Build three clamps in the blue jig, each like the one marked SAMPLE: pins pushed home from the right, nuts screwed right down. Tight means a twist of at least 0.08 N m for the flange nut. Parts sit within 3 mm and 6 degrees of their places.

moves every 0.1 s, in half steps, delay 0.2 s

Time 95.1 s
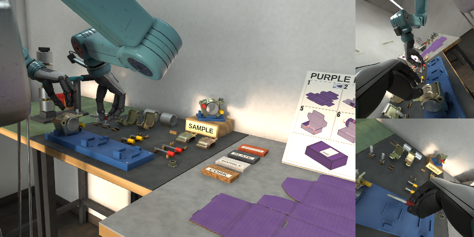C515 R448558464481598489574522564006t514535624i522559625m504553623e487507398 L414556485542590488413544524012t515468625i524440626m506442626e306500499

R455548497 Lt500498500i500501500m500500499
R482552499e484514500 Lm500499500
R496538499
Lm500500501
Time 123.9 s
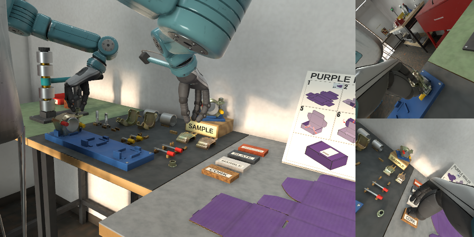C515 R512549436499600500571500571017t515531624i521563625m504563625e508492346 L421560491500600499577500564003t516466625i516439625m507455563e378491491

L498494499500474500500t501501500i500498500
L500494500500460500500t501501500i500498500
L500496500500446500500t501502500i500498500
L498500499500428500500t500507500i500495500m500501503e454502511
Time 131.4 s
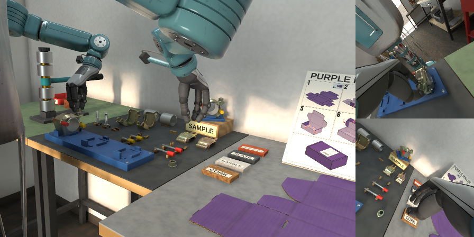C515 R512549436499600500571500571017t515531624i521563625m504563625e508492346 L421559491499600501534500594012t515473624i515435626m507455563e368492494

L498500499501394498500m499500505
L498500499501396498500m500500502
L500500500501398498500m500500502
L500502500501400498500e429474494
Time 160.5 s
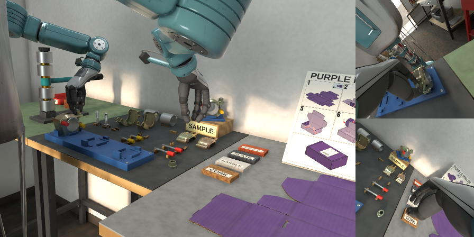C515 R512549436499600500571500571017t515531624i521563625m504563625e508492346 L421561492500600500533500594004t516467624i516440625m507456563e369493493

L500502500500526500500t503473489i505526488
L500502500500540500500
L500500500502550501500t503473489i504526488
L500500500502556501500
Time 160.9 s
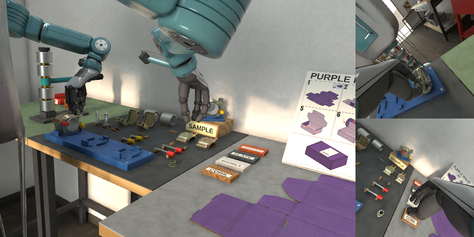C515 R512549436499600500571500571017t515531624i521563625m504563625e508492346 L421561492501600500541500591003t516466624i517440625m507456563e371493492

L502500501500556500500
L500500500500546500500
L500502500500532500500
L500502500500518500500
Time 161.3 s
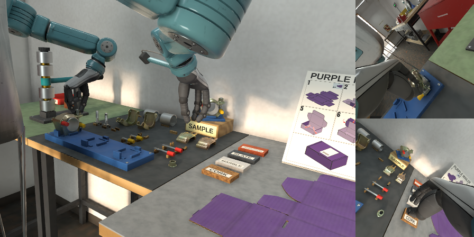C515 R512549436499600500571500571017t515531624i521563625m504563625e508492346 L421561492501600500576500565003t517466624i516440625m507456563e377492491

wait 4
Lt499473488
hold
hold
hold
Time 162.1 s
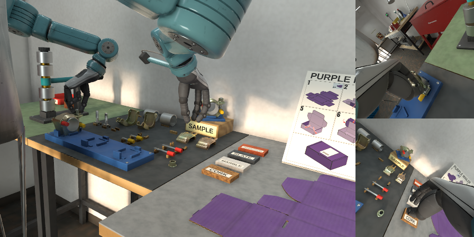C515 R512549436499600500571500571017t515531624i521563625m504563625e508492346 L421561491501600500582500557003t518466624i516440625m507456563e379492491

hold
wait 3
L500500500502494501500t498480492i504521491
L502498501500488500500t499493498i501507498
L501496502500478500500t500501500i500499500
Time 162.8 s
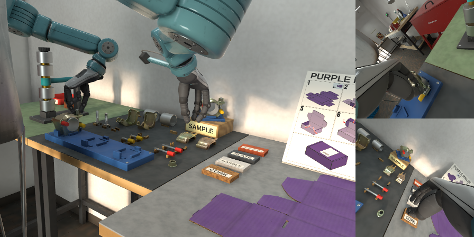C515 R512549436499600500571500571017t515531624i521563625m504563625e508492346 L421561491500600500582500557003t518466624i516440625m507456563e379492491

L499494502500468500500i500499500e488494507
L500494500500450500500t501501500i500499500
L500496500500434500500t501502500i500498500
L498500499500416500500t500506500i500496500m500500502
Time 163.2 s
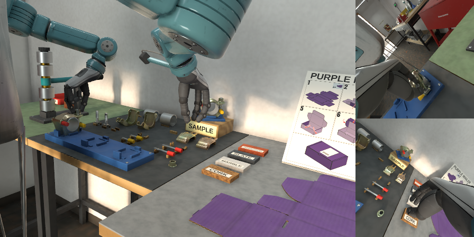C515 R512549436499600500571500571017t515531624i521563625m504563625e508492346 L421561492500600500569500572006t518468624i515438625m507456563e377492491

L498502499500402500500t499505500i500495500m500502504
L500500500498396499500t498504500i500497500m499501507e415506511
L500500500499394498500t498502500m499500506
L499500502501392498500t498501500m500500503
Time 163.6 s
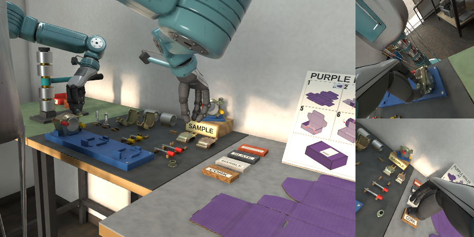C515 R512549436499600500571500571017t515531624i521563625m504563625e508492346 L421561492500600501512499599012t518473624i515433625m507457566e367493493

L498500499500392500500m500500502
L498500499498394499500m500500502e404486494
L498500499499396498500m500500502
L498504499501408498500m500500502
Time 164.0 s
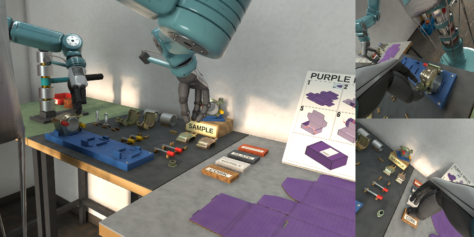C515 R512549436499600500571500571017t515531624i521563625m504563625e508492346 L421561492499600501438499579014t516474624i515433625m506457571e346494494

L501506498501424498500m500500502
L501504496499442498500
L501502498499458498500m500499502
L501502498500478500500m500499501
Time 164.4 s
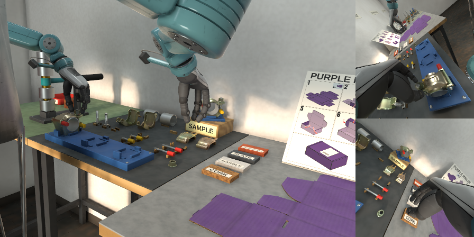C515 R512549436499600500571500571017t515531624i521563625m504563625e508492346 L421561492500600500404500528014t516474624i515433625m506457573e332490492

L500500500500492500500
hold
hold
L498500499500494500500t500496500i500504500
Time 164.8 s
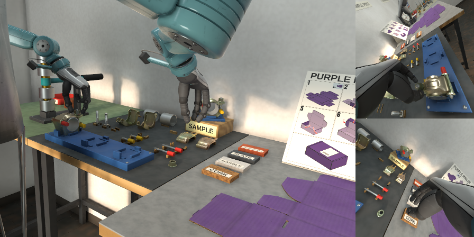C515 R512549436499600500571500571017t515531624i521563625m504563625e508492346 L421561492500600500401500514014t516474624i515433625m506456574e329490491

L498500499500490500500
L500500500500500500500i500504500
L500500500499512502500t499497500i500505500
L500500500499520502500t499497500
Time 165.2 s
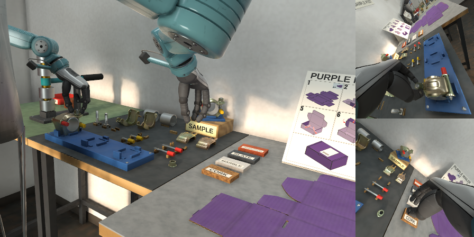C515 R512549436499600500571500571017t515531624i521563625m504563625e508492346 L420561491500600500400500510009t516471624i516436625m506456574e329490491

L500500500500520500500i500505500
L500500500500512500500t500499500i500501500
L500500500t501496499i501506498m500500499
Lt501490497i502512496m500500497
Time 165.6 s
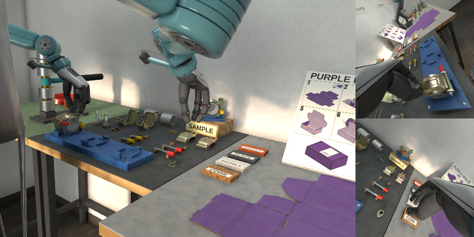C515 R512549436499600500571500571017t515531624i521563625m504563625e508492346 L420561492500600500402500522006t515469624i515439626m506456574e330490492

Lt501485495i503516494
Lm500500497
L500500500500508500500t502479492i504522491m500500497
L500500500500518500500t502474489i504526488m500500497
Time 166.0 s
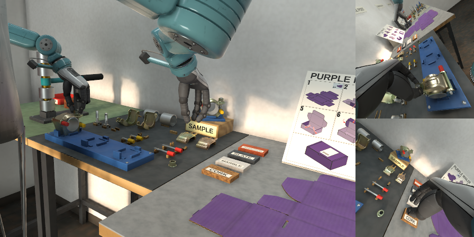C515 R512549436499600500571500571017t515531624i521563625m504563625e508492346 L420561492500600500403500523004t516467624i516440625m507456572e331490492

L500498500500526500500t502473489i504528487m500500497
L500498500500528500500m500500497
L500498500500524500500m500500497
hold
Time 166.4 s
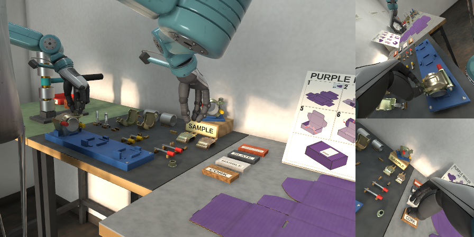C515 R513549436499600500571500571017t515531624i521563625m504563625e508492346 L421561492500600500407500536003t517466624i517440625m507456568e332490492

Lm500500497
hold
hold
L498500499500510500500t499474489m500499498
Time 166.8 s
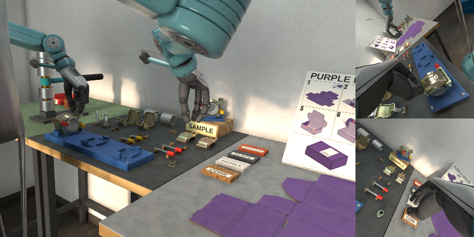C515 R512549436499600500571500571017t515531624i521563625m504563625e508492346 L421561492500600500410500543003t518466624i516440625m507456565e334491492

L498500499500516500500
L500500500500512500500
L500500500500506500500
hold
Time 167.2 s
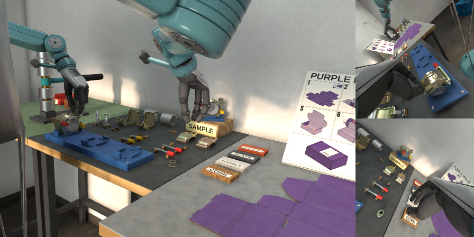C515 R513549436499600500571500571017t515531624i521563625m504563625e508492346 L421561492500600500412500548003t518466624i516440625m507455563e335491492

hold
L498500499500506500500
L498500499500512500500e509496504
hold
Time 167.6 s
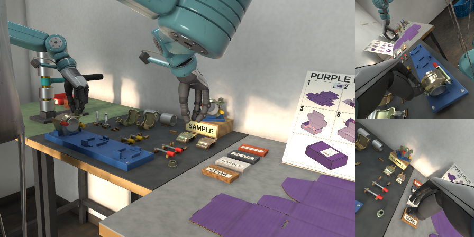C515 R512549436499600500571500571017t515531624i521563625m504563625e508492346 L421561492500600500413500550003t518466624i516440625m507455562e335491492

Lt498474489i506529486
hold
hold
hold
hold
Lt497474489
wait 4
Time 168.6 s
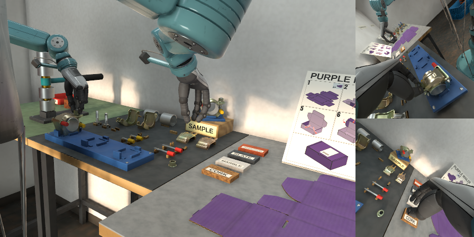C515 R512549436499600500571500571017t515531624i521563625m504563625e508492346 L421561492500600500416500554003t518466624i516440625m507455562e336491493

Lt496474489
hold
hold
L500500500500508500500
L500498500500514500500
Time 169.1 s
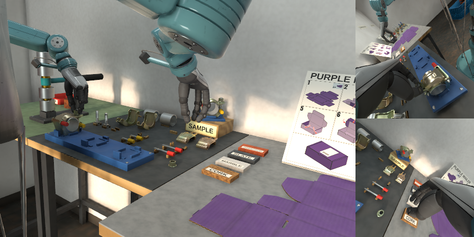C515 R513549436499600500571500571017t515531624i521563625m504563625e508492346 L421561492500600500416500554003t517466624i516440625m507455562e336491493

L500498500500512500500
hold
hold
hold
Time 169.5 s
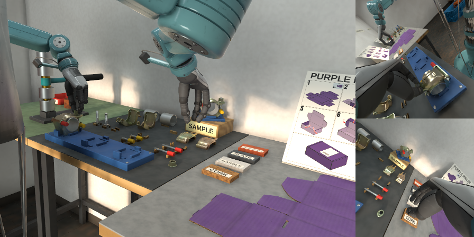C515 R513549436499600500571500571017t515531624i521563625m504563625e508492346 L421561492501600500420501560003t517466624i516440625m507455562e337491493

hold
hold
Lt496474489
hold
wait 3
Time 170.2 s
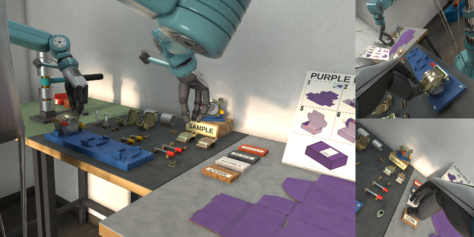C515 R512549436499600500571500571017t515531624i521563625m504563625e508492346 L421561491501600500420501560003t517466624i516440625m507455562e337491493

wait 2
L498500499499486502500
L498500499499468502500
L498500499500450500500
L501500498500438500500
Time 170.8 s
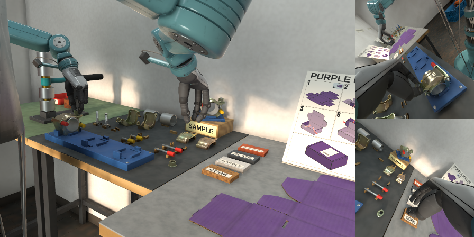C515 R513549436499600500571500571017t515531624i521563625m504563625e508492346 L421561492500600500419500559003t516466624i516440625m507455562e337491493

L501498498500442500500t500475489i506530485
L501498498500458500500
L501498498500478500500
L500498500500492500500t506474490i505528486
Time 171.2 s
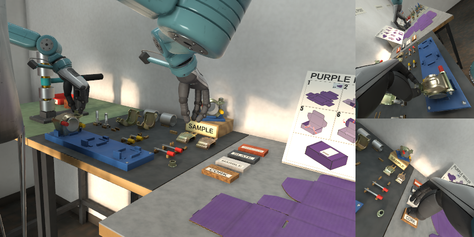C515 R512549436499600500571500571017t515531624i521563625m504563625e508492346 L421561491500600500403500524003t510466623i516441625m507455562e331489492

hold
Lt508474490i505527487
hold
hold
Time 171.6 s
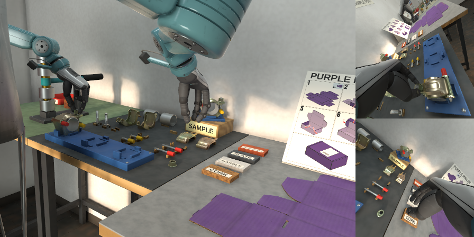C515 R512549436499600500571500571017t515531624i521563625m504563625e508492346 L421561491500600499400500510002t508466623i517442625m507455562e329489491

Lt509473489i505526487
hold
hold
L500498500
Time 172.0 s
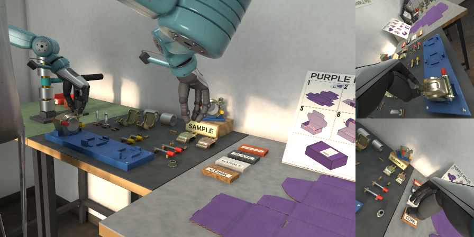C515 R512549436499600500571500571017t515531624i521563625m504563625e508492346 L421561491500600499400500510003t509467623i516442625m507455562e329489491

Lt509474490i505525488
Lt504487496i502513495
Lt499500500i501500500
Lt499501500i500499500
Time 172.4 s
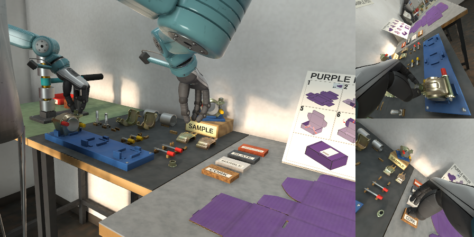C515 R512549436499600500571500571017t515531624i521563625m504563625e508492346 L421561491500600499401500510003t510467623i516442625m507455562e329489491

Lt500501500i500499500
Lt501502500i500498500
Lt501503500i500497500
Lt503506500i499492500m500500502
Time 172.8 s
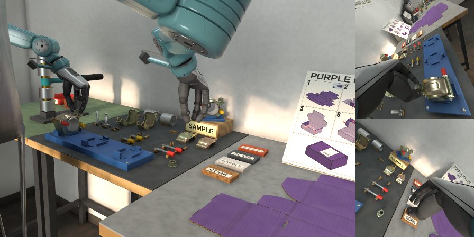C515 R512549436499600500571500571017t515531624i521563625m504563625e508492346 L421561491500600499401500510006t509469624i516440625m507455562e329489491

Lt504505500i499494500m500501507
Lt504503500m500500507
Li500498500m500501504
L500490500t502500501m500500502
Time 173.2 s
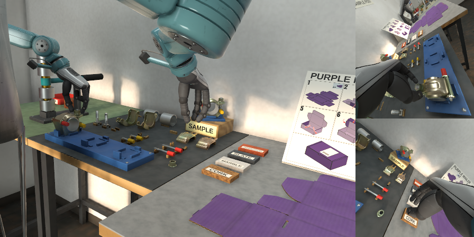C515 R512549436499600500571500571017t515531624i521563625m504563625e508492346 L421561491500600499401500510013t511473624i516435625m507455563e329489491

L500472500m499500502
L500464500
L501466498m500500502
L500478500m500500502
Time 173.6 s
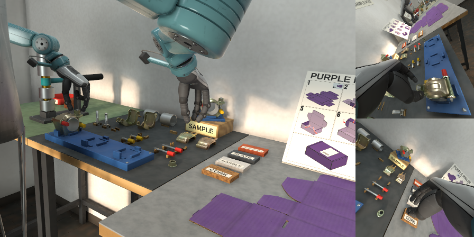C515 R512549436499600500571500571017t515531624i521563625m504563625e508492346 L421558491500600500400500510016t515475624i515432625m507456570e329488492

L500490500m500500502
Lm500500502
L500500500m500500502
hold
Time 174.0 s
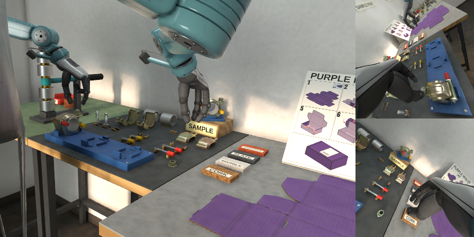C515 R512549436499600500571500571017t515531624i521563625m504563625e508492346 L421554491500600500401500510016t515475625i516431625m506456572e328486492

hold
hold
hold
L500502500
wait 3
B503501494
B509502479
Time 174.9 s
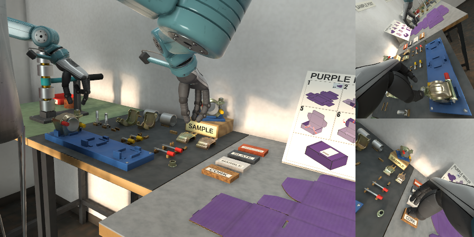C515 R512549436499600500571500571017t515531624i521563625m504563625e508492346 L421554491500600499401500510016t515475625i516431625m506456574e328486492

B517503461
B522504451
B523504450
B518504459
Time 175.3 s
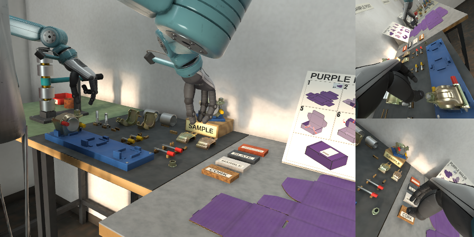C515 R516548433500600500574500568017t515531624i521563625m504563625e508492342 L427554492500600500401500514016t515475625i516431625m506456574e338486499

B510502477
hold
hold
hold
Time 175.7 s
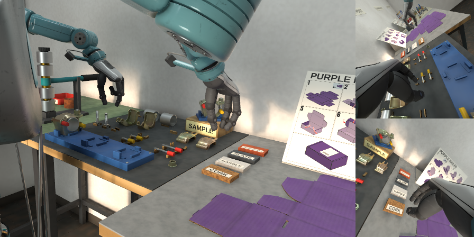C515 R529549423499600500582501557017t515531624i521563625m504563625e508492335 L448554493499600499404500528016t515475625i516431625m506456574e358486511

hold
hold
hold
hold
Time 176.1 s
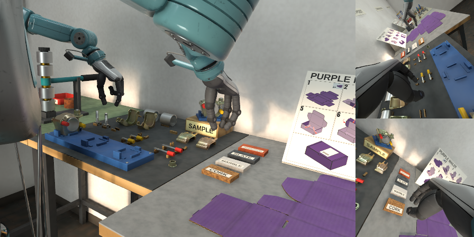C515 R528549422499600500582500557017t515531624i521563625m504563625e508492335 L448554493500600500404500528016t515475625i516431625m506456574e357486511

Lt500501500i500499500m500500501
Lt500509501i501490502m499501511
Lt500522501i503478502m498486535
Lt500530500i505472500m499463547
Lt501528497i504475497m499442538
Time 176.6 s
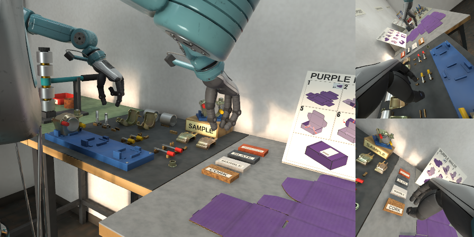C515 R528549422499600500582500557017t515531624i521563625m504563625e508492335 L448554493500600500404500528019t515477625i516429626m506457576e357486511

Lt501518497i506484497m502456518
Lm502473502
Lt500503499i503497499m502487499
hold
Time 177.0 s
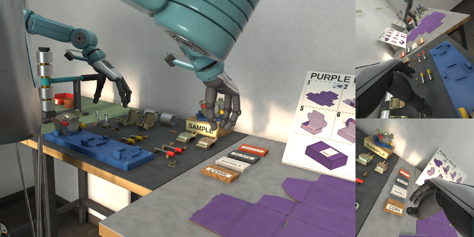C515 R528549422499600500582500557017t515531624i521563625m504563625e508492335 L448554493500600500404500528095t516510624i522396625m505404626e357486511

Lm500496500
hold
L502502507499496502500t500492501i500502500m500505500
L509506529498482506500t500486501i500507500m500510500
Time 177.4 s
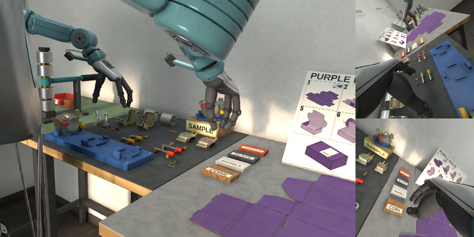C515 R528549422499600500582500557017t515531624i521563625m504563625e508492335 L448554493500600500404500528096t515512623i524398626m507394625e357486511

L519512554497466510500t500484501i500508499m500513500
L526516577496450514500t499487500m500513500
L530518590496440515500t499487500i500507499m500512500
L533520597496436515500t500486500i500511500m500512500
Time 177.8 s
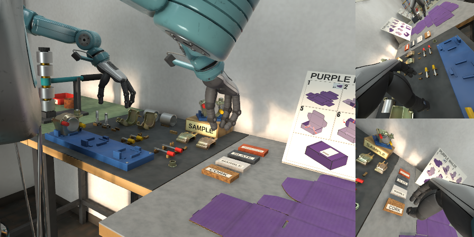C515 R528549422499600500582500557017t515531624i521563625m504563625e508492335 L450555499496600498401496516079t516499624i523406626m507403625e359487511

L534522600497436518500t500486500i500513500m500512500
L534522602497436518500t500489500i500512500m500512500
L532520601497436518500t500491500i500512500m500512500
L531520597498438516500t500494500i500512500m500511500
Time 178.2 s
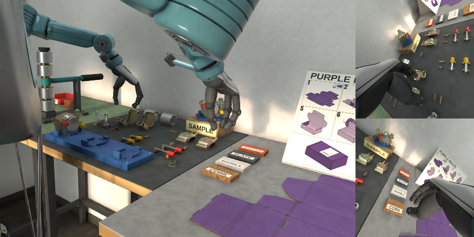C515 R528549422499600500582500557017t515531624i521563625m504563625e508492335 L457560521485598489408482466047t515482624i523419625m506420625e370491510

L527520586498444514500t501497500i500502500m500502500
L519520561499460510500t500502500i500501500m500501500
L513518538500476506500t500501500i500501500m500501500
L506510518t501491498i500507499m500507499
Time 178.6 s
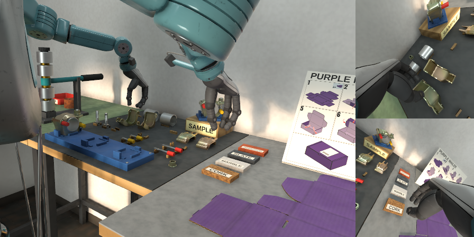C515 R529549422499600500582500557017t515531624i521563625m504563625e508492335 L462564539481596478432471432030t515475624i523429625m506430625e388494507

Lt500497500i500503500m500503500
L500500500502500501500t500493499i500503499m500503499
Lt499503501i500499501m500498501
L500502500
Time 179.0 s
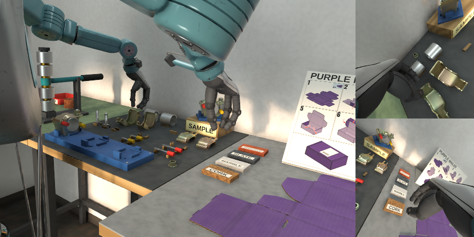C515 R528549422499600500582500557017t515531624i521563625m504563625e508492335 L464566543480595477438470428022t516471624i524433625m506434625e395494505

L497516497
L492534492
L492542492
L494538492
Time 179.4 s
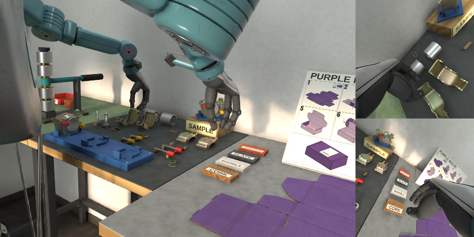C515 R528549422499600500582500557017t515531624i521563625m504563625e508492335 L463567542480595477438470428026t515473624i524432626m506433626e395494504

L496524493
L497510497
hold
hold
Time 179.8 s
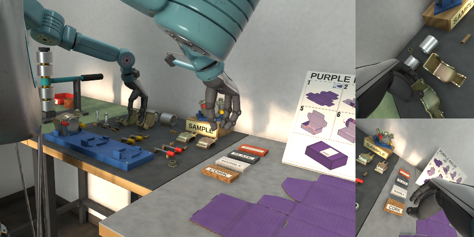C515 R528549422499600500582500557017t515531624i521563625m504563625e508492335 L462575541480595477438470428026t515474624i524432626m506433626e395497502

hold
Lt500495500i500506500m500505500
Lt500494500i500507500m500506500
Li500507500m500506500
Lt501500500i500507500m500506500
Lt500501500i500507500m500506500
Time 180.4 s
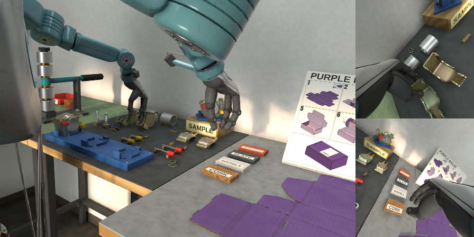C515 R528549422499600500582500557017t515531624i521563625m504563625e508492335 L462575541480595477438470428019t515471625i524436626m506436626e395497502

Li500508499m500506499
Li500502499m500506499
Lt500495499i500503499m500502499
Lt501487497i499505498m500503498
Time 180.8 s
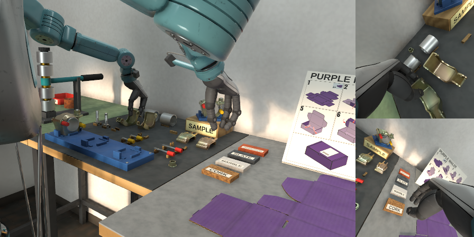C515 R528549422499600500582500557017t515531624i521563625m504563625e508492335 L462575541480595477438470428013t515471625i524443627m507442626e395497502

Lt502481494i498509497m499505497
L500490500t502480493i498510496m499508496
L502466501i497511496m499509496
L502438501t502482494e479470524
